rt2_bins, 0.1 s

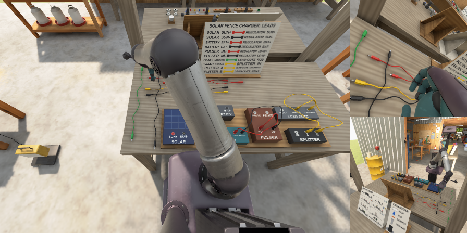R 592 259 1018, -15 -6 -99, 93 -34 -12, 16, tips 17 25 107, 17 69 108, 6 43 75, -10 40 66, -21 39 59. Base. Head 0 62. Camera 7 155 1642, 47 0 -88, 0 -100 0

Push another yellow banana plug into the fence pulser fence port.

0 132 137 109 128 121 116 212 128 128 128 128 128 128 128 128 128 128 128 128 128 128 128 128 128 128 128 128
